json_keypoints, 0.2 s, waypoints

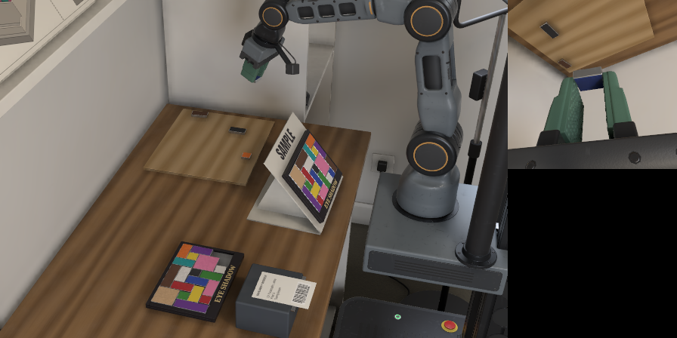R 509 -72 288, 34 -13 -93, 36 93 0, 22. Base. Camera 110 1479 1111, 20 -80 -57, -97 -25 1
{"arm": {"points": [468.5, -57.2, 400.3, 501.3, -92.2, 288.3, 516.3, -52.7, 288.3]}, "base": [0.0, 0.0, 0.000]}

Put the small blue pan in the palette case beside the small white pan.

{"arm": {"points": [461.8, -14.8, 406.2, 503.8, -28.9, 294.2, 505.7, -8.6, 294.3]}}
